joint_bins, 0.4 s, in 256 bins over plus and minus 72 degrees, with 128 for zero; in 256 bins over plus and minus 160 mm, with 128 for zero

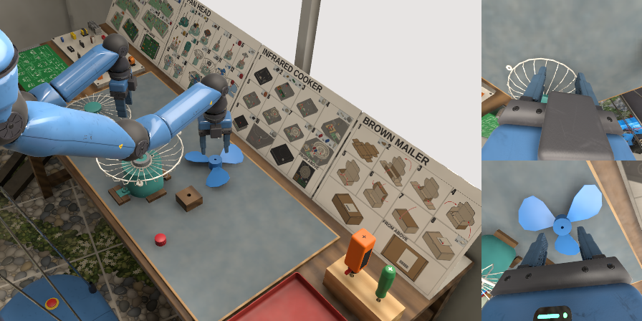R joints -15 41 50 0 -91 135, 645 -66 90, 0 -1 -100, 86 -51 0, 58. L joints 5 16 93 0 -109 -49, 523 256 98, -1 0 -100, -69 -73 1, 58. Torso joints 709. Base. Camera -18 -973 1131, 46 55 -70, 78 -62 3

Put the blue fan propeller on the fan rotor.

128 129 119 129 137 128 157 128 128 128 128 128 128 157 128 128 128 128
